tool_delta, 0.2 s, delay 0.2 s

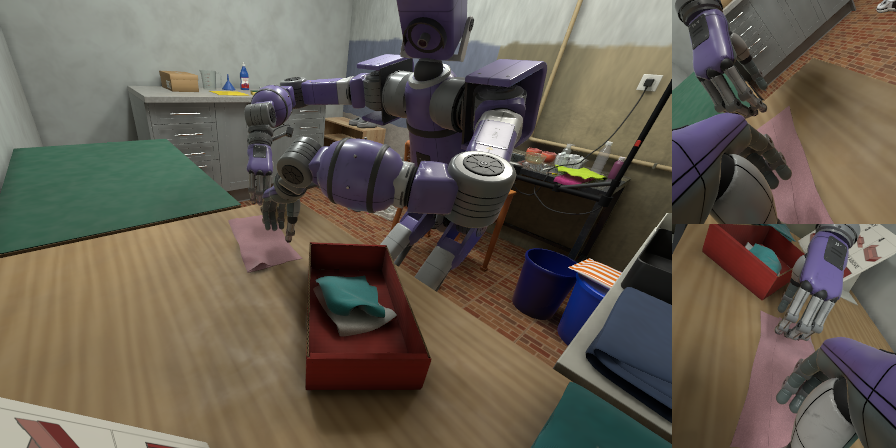R -168 345 794, -1 100 0, 15 0 -99, 44, tips 15 17 124, 21 76 126, 4 76 125, -13 77 122. L -92 356 631, -3 100 -1, 50 1 -87, 44, tips 15 -18 124, 21 -76 125, 4 -76 125, -12 -77 122. Base. Camera 406, 4 46 89, 100 -8 0

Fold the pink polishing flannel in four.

R520523513499498480499t500500500i500501500m500501500r500500500 L509516501500500498501t500501500i500500500m500501500r500499500 B500500500
